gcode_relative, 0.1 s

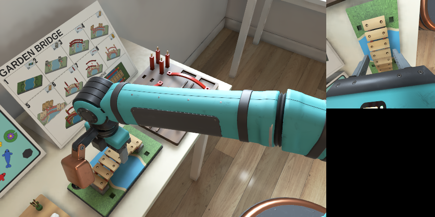R 700 -2 94, -1 0 -100, -97 23 1, 67. Camera 427 311 786, 22 -58 -79, -94 -35 -1

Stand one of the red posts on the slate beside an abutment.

G91 G1 X0.6 Y-19.7 Z8.6
